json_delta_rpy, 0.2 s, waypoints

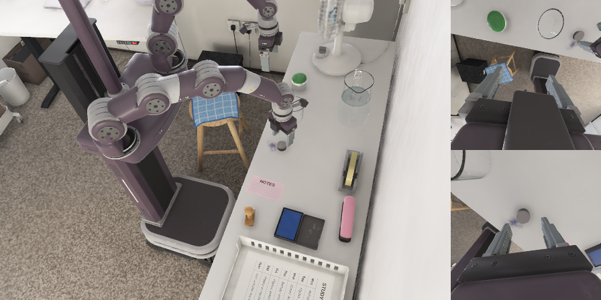R 496 126 74, -1 -1 -100, 86 -50 0, 62. L 393 338 251, 0 0 -100, 0 -100 0, 94. Camera 746 -704 1210, -31 51 -80, 93 34 -14

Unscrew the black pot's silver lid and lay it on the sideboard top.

{"right": {"position": {"x": 1.4, "y": 2.8, "z": -25.2}, "rotation": {"roll": 0.9, "pitch": -0.6, "yaw": -6.5}}, "left": {"position": {"x": 0.0, "y": -0.1, "z": -0.1}}}
